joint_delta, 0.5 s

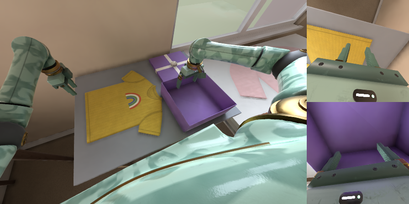R joints 66 70 -70 105 107 -100 63, 439 -388 75, -1 0 -100, -4 100 0, 110. L joints 70 14 -39 59 93 -136 -18, 617 203 120, 0 0 -100, 100 -6 0, 45. Torso joints 312. Base. Head -25 58. Camera 139 -29 533, 48 -22 -85, -42 -91 0

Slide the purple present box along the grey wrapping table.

R459572512574483541302500 B500500500
